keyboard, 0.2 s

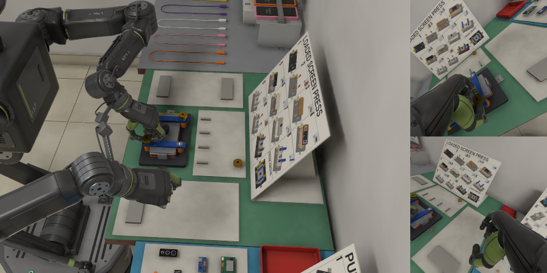R -109 782 569, -6 94 33, 99 1 14, 22, tips 16 21 107, 17 73 108, 6 43 74, -10 40 66, -21 39 60. L -160 891 825, 0 100 0, -100 0 5, 11, tips 18 -28 106, 18 -63 108, 7 -45 64, -10 -42 57, -22 -42 52. Base. Camera 934, 1 73 69, 100 -1 0

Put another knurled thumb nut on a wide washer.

R> d18 f7 w18 k2 e5 j1 L> thumb 0 3 1 index -1 -6 2
